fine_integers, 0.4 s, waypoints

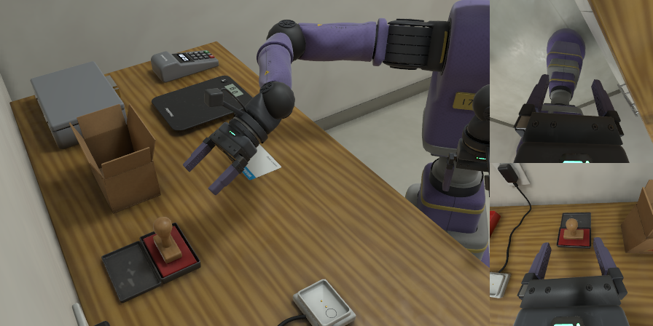R 447 -465 137, 72 -54 -44, -60 -80 0, 68. L 276 -23 47, 0 0 -100, 0 -100 0, 68. Camera 1035 -188 687, -73 -25 -63, -28 96 -6
44652,-46474,13670,22894,-7570,14360,6788,27646,-2330,4659,-31398,-17,36,6800

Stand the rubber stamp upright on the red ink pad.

done
